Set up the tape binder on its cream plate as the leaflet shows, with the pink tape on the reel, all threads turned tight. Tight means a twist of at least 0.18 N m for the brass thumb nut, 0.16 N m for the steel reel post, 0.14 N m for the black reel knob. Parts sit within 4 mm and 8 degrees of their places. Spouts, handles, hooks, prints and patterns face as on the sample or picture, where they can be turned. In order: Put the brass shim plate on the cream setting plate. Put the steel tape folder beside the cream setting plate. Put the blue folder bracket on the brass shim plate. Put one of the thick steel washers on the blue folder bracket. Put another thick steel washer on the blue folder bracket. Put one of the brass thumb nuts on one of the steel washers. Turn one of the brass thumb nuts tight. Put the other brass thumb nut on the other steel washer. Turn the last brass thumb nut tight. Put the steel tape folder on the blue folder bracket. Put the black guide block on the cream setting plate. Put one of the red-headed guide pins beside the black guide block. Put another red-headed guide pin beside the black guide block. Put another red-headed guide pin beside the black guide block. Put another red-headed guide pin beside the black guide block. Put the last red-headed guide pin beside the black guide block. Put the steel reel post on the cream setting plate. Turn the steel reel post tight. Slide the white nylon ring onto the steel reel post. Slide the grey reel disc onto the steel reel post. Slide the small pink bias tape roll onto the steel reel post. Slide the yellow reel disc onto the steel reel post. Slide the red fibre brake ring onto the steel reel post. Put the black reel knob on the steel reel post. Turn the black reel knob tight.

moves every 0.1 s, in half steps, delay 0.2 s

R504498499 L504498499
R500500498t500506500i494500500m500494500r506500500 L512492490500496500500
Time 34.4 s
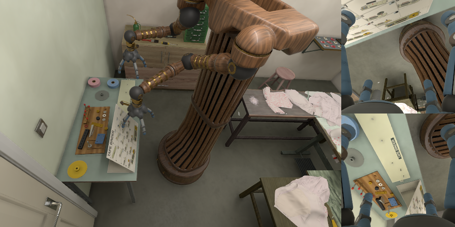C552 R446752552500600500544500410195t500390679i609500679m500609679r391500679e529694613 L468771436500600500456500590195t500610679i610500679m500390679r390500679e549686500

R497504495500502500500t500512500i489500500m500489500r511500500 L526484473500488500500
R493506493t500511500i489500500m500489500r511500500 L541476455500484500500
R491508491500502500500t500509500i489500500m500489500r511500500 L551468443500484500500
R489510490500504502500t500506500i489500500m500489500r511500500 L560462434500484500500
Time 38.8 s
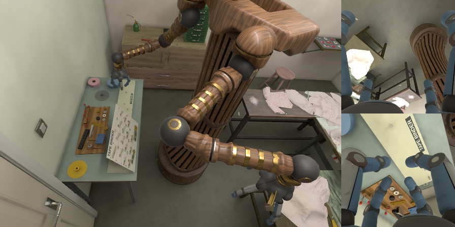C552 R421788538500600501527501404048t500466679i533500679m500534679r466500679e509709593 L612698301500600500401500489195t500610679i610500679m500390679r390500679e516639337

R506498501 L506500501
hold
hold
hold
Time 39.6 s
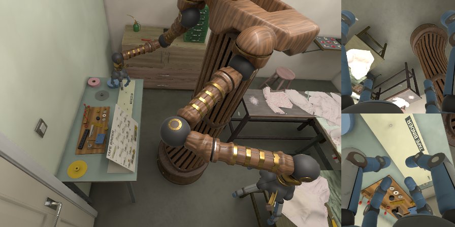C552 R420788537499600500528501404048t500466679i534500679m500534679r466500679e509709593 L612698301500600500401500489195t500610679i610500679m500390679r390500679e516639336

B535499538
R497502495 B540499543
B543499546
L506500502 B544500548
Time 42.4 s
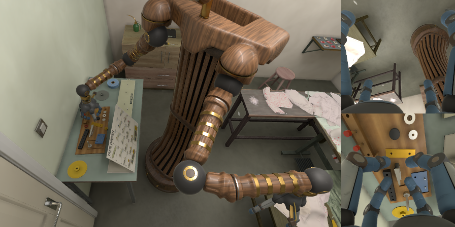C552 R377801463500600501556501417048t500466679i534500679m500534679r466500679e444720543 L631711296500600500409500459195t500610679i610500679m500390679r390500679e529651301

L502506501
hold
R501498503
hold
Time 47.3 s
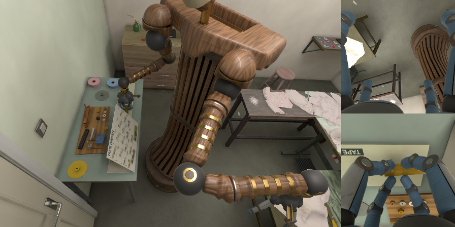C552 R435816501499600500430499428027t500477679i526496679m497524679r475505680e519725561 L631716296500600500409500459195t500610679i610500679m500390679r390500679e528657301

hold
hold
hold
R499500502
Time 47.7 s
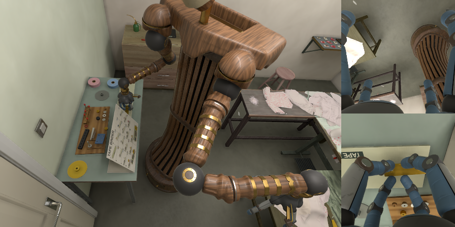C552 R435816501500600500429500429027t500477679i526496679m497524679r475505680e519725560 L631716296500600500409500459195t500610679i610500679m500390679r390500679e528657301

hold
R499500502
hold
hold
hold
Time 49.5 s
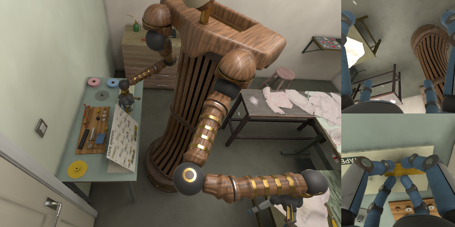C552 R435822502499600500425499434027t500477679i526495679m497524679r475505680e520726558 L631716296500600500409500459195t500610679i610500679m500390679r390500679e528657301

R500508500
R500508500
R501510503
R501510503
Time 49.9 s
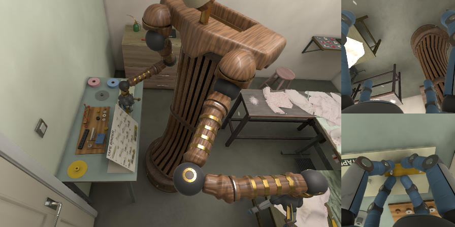C552 R435824502499600500425499434027t500477679i526495679m497524679r475505680e520727557 L631716296500600500409500459195t500610679i610500679m500390679r390500679e528657301

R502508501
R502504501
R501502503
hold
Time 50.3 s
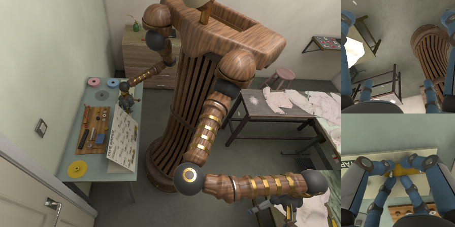C552 R435826502499600500425499434027t500477679i525495678m496524679r475505680e520728557 L631716296500600500409500459195t500610679i610500679m500390679r390500679e528657301

hold
Rt500507496i489504495r513496493
R499498502t500503497i493504496m504493496r508496495
Rt500496499i502504499m504502498r499496497
R502496501t500490501i507504501m503509500r493496500
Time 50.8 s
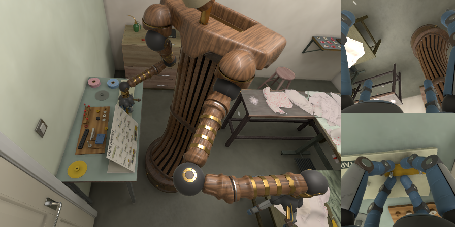C552 R435826502499600500425499434026t500478679i525494678m496523679r475506679e520727557 L631716296500600500409500459195t500610679i610500679m500390679r390500679e528657301

R502496501t500490501i508504501m504510500r492496500
R501494503t500493501i507505501m502509501r492495501
R501476503i503503500m501504500r496497500
R499454502500502500500t500498500i503502500m500503500r497499500
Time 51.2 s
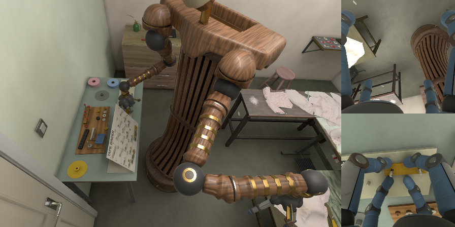C552 R435825502499600500425499434043t500468679i531498679m500531678r469502678e520727557 L631716296500600500409500459195t500610679i610500679m500390679r390500679e528657301

R493430501501514498500t500493500i507500500m500507500r493500500
R482414500499526497500t500487500i513500500m500512500r488500500
R457416497500534496500t500483500i517500500m500517500r483500500
R434428495500536496500t500487500i514500500r486500500e451552450
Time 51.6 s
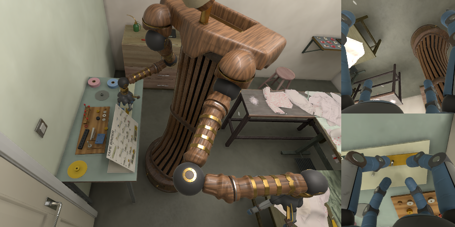C552 R434813502499600500421500439054t500463679i537500679m500537678r463500678e521727557 L631716296500600500409500459195t500610679i610500679m500390679r390500679e528657301

R413450491500536496500e430562437
R401472488500536496500
R397488483499536497500
R399496475499534497500
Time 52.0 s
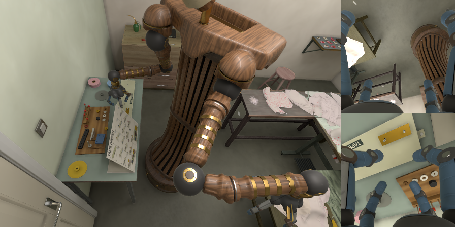C552 R418799500502600499407502463084t500448679i552500679m500551678r448500679e513737547 L631716296500600500409500459195t500610679i610500679m500390679r390500679e528657301

R411498459499534497500
R425498444499534497500e428538383
R444498428500534500500e445528384
R461500415500534500500e461522379
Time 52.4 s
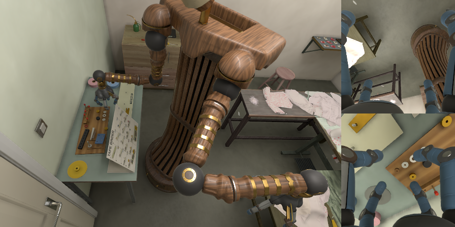C552 R397798493505600496401505488085t500447679i553500679m500552678r447500679e494750523 L631716296500600500409500459195t500610679i610500679m500390679r390500679e528657301

R477498405500534500500e474516389
R490498397498534499500e485508413
R499500397498534499500
R505502398498534499500
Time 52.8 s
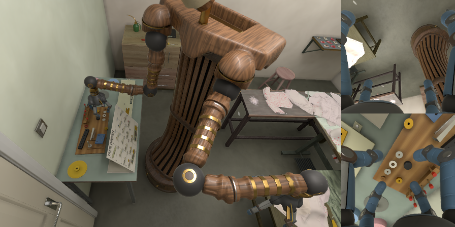C552 R390798473506600493401507514085t500447679i553500679m500552678r447500679e485755498 L631716296500600500409500459195t500610679i610500679m500390679r390500679e529657301

R509506400496536498500
R509510400496536500500
R508520410496534500500
R507528426494534499500
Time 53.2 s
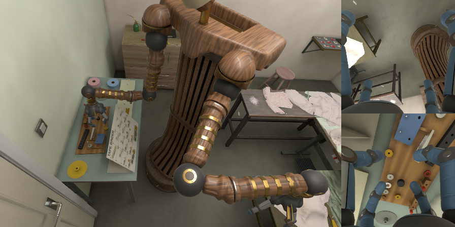C552 R391799450505599490409508541085t500447679i553500679m500552678r447500679e484755487 L631716296500600500409500459195t500610679i610500679m500390679r390500679e529657301

R504532451494534499500
R503532475494534499500
R502524492496524500500
R502510501497510501500
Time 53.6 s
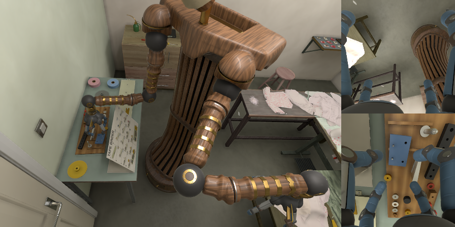C552 R392805434502599487423510563085t500447679i553500679m500552678r447500679e484755484 L631717296500600500409500459195t500610679i610500679m500390679r390500679e529657301

hold
hold
R499492502
R498486504t500503500i497500500m500498500r502500500
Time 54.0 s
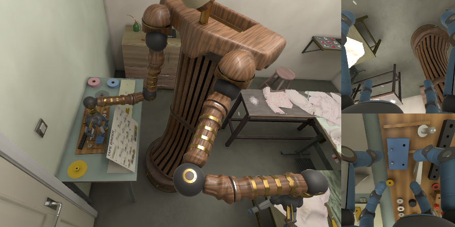C552 R392807434501599485428511569085t500447679i553500679m500552678r447500679e484755488 L631716296500600500409500459195t500610679i610500679m500390679r390500679e529657301

R492482507502502501500t500509500i492500500m500493500r508500500
R487482509504502500500t500512500i488500500m500489500r511500500
R481488511504502500500t500512500i488500500m500489500r511500500
R478494514506504501500t500512500i488500500m500489500r511500500
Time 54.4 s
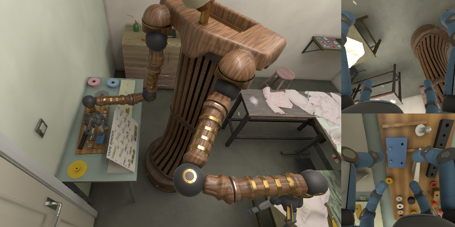C552 R391804434501599486429510569076t500453679i548500679m500549678r451500679e484755486 L631716296500600500409500459195t500610679i610500679m500390679r390500679e529657301

R478496514506504501500t500511500i488500500m500489500r511500500
R476496513506504501500t500505500i495500500m500490500r511500500e492492443
R475500515506504501500t500504500i494500500m500496500r505500500e490490442
R476502513506502501500m500496500r504500500
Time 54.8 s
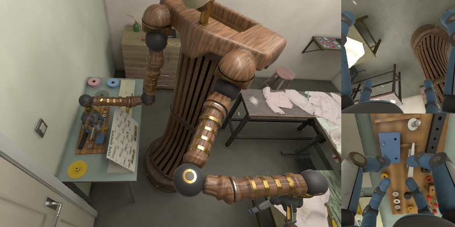C552 R386803437500600490430507571048t500468679i534500679m500535679r464500679e483754476 L631716296500600500409500459195t500610679i610500679m500390679r390500679e529657301

R475502515506502501500t500504498i494500498m500497498r503500498
R476502513506504501500t500501500i498500500m500499500r502500500
R479504512506504501500m500499500
R482504509506502501500m500500501
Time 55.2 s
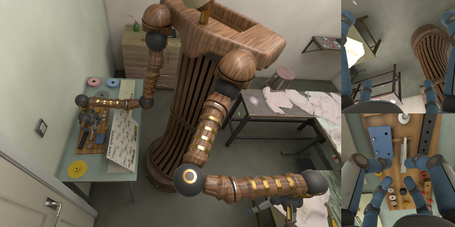C552 R381803439500600494432505573041t500470679i530500679m500531678r469500679e480753466 L631717296500600500409500459195t500610679i610500679m500390679r390500679e529657301

R489506508506502501500
R495506506506504501500
R498504504
hold
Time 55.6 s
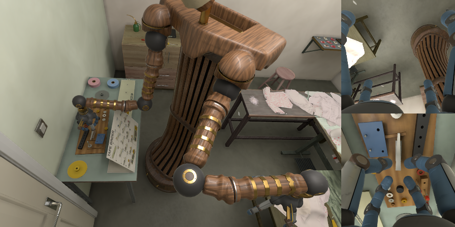C552 R377805441500600499434501575040t500470679i530500679m500530679r470500679e478751461 L631716296500600500409500459195t500610679i610500679m500390679r390500679e529657301

hold
R501520503
R501540503
R501554503
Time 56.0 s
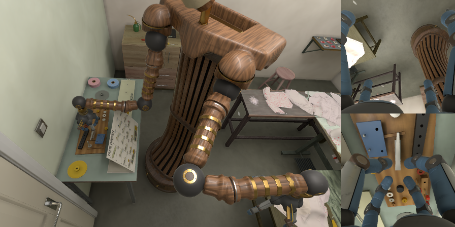C552 R376805441500600500434500575040t500470679i530500679m500530679r470500679e478751460 L631716296500600500409500459195t500610679i610500679m500390679r390500679e529657301

R501560503
R501554503
R501542503
R501526503
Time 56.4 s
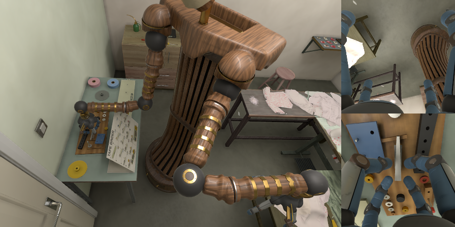C552 R377816441500600500434500575040t500470679i530500679m500530679r470500679e478752463 L631716296500600500409500459195t500610679i610500679m500390679r390500679e529657301

R501514503
R501506503
hold
hold
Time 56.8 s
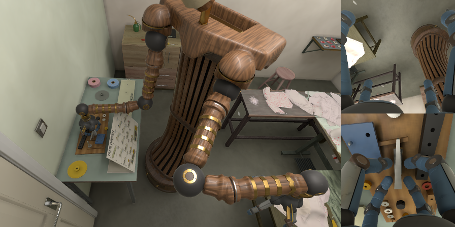C552 R377823441500600500434500575040t500470679i530500679m500530679r470500679e478752464 L631716296500600500409500459195t500610679i610500679m500390679r390500679e529657301

Rt500503500i496500500m500498500r503500500
Rt500505500i494500500m500496500r505500500
Rt500505500
Rt500505500i494500499m500496500r505500500
Rt500505500i494500499m500496500r505500500
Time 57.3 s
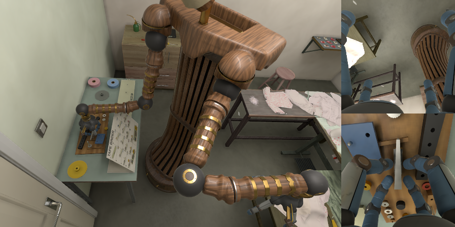C552 R377823441500600500434500575035t500474679i526500679m500528679r473500679e478752464 L631716296500600500409500459195t500610679i610500679m500390679r390500679e529657301

Rt500505500i494500500m500496500r505500500
Rt500506500i495500500m500495500r505500500
Rt500506500i498500500m500495500r506500500
Rt500502499i498499499m500499499r502500499
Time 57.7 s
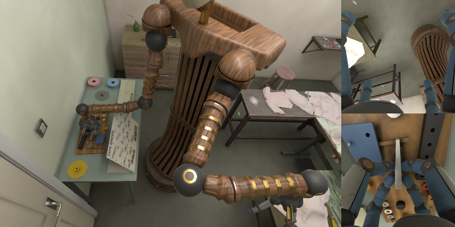C552 R377823441500600500434500575025t500479679i520501679m500524679r478500679e478752464 L631716296500600500409500459195t500610679i610500679m500390679r390500679e529657301

Rt500507495i488499493m499490494r511501493
Rt500513491i478498487m499480488r520501487
Rt500518489i473498483m499475485r525501484
Rt500516490i475496484m498479487r521503487
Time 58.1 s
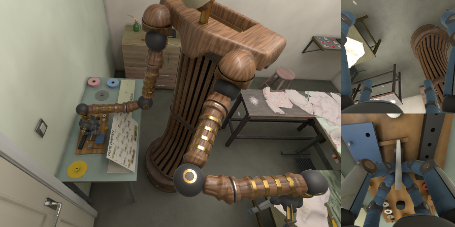C552 R377823441500600500434500575021t500482679i519501679m501522678r481499679e478752464 L631716296500600500409500459195t500610679i610500679m500390679r390500679e529657301

Rt500514491i476493485m496482489r518507489
Rr517508490
Ri476491485m495483490r517509490
hold
R501496503
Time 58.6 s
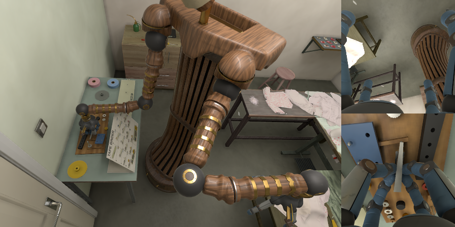C552 R377823441500600500434500575012t500485677i516505677m503517676r486495675e478752464 L631716296500600500409500459195t500610679i610500679m500390679r390500679e529657301

R501480503i476489485r517510490
R502462505
R507450521497498501500t501514492i476488485r516512490
R513448542497496501500
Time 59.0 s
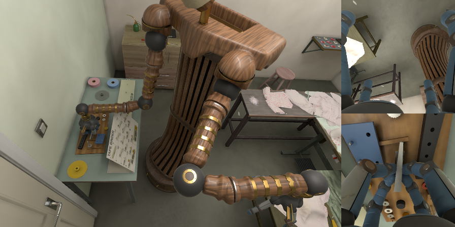C552 R377822441500600500434500575012t500485677i516504677m503517676r486496676e479752464 L631716296500600500409500459195t500610679i610500679m500390679r390500679e529657301

R523464571498496499500t501514492i477487485m494482490r516513490
R530482594498494499500t501514491i476486484
R532496604498494499500
R533506602498494499500
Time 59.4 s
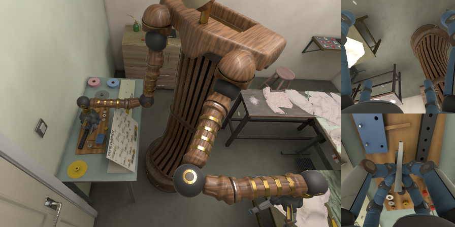C552 R379811449499600499433500574012t500485677i516504677m503517676r486496676e481754473 L631717296500600500409500459195t500610679i610500679m500390679r390500679e529657301

R535512602496494500500t501514491i476484484m493482489r516514490
R534512603496496500500t501514492r516515490
R535512606496496498500t501514491i476483483
R534512603498494499500t502514491m492482489r516516490e535480588
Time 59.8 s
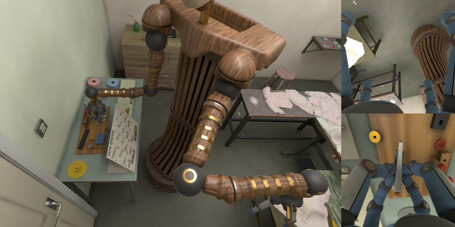C552 R387812471498600498429500570012t500485677i516504677m503517676r486496676e487754502 L631716296500600500409500459195t500610679i610500679m500390679r390500679e529657301

R534512603497494501500t502514491e538478583
R534512603496494498500t502514491e539476570
R534514603496494498500t502514491e540474559
R532516600497496501500t502514491e539476552
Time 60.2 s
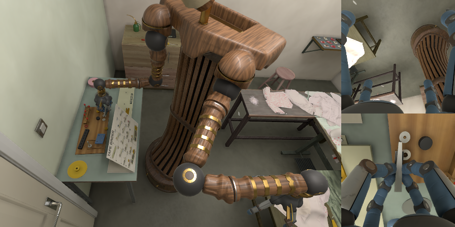C552 R394815493498600496426501568012t500485677i516504677m503517676r486497676e496750523 L631716296500600500409500459195t500610679i610500679m500390679r390500679e528657301

R529520587497496501500t502514491m491482489e534480541
R524524569498494499500t502514491e524484529
R516524545498494499500t502514491e513488520
R507524526t502514491
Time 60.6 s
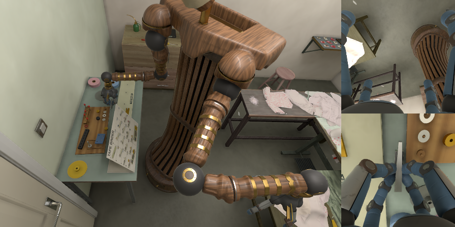C552 R401819515499600494424503564012t500485677i516504677m503517676r486497676e505744535 L631716296500600500409500459195t500610679i610500679m500390679r390500679e528657301

R504514511500498500500t502514491
R503504504t502514491m490482489
Rt502514491
Rt503514491
